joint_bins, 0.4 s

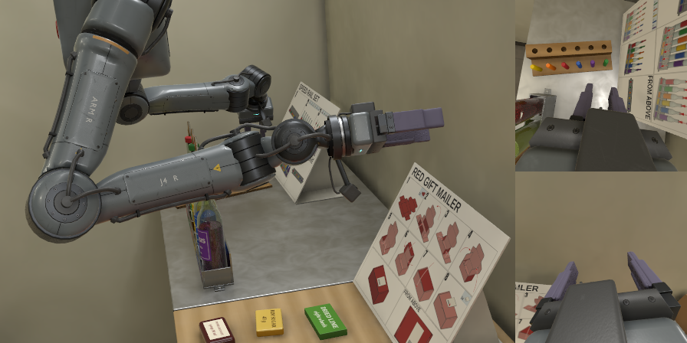R joints -33 29 2 134 22 -15 -8, 459 -365 464, 99 -13 3, -13 -87 47, 94. L joints -15 25 16 99 28 -82 51, 329 619 206, 1 53 -85, 100 -3 0, 31. Torso joints 634. Base. Camera 43 -1421 788, 13 94 -32, 98 -17 -9

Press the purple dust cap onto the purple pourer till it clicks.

128 128 128 128 128 128 128 255 157 130 134 68 140 136 148 85 128 128 128 128
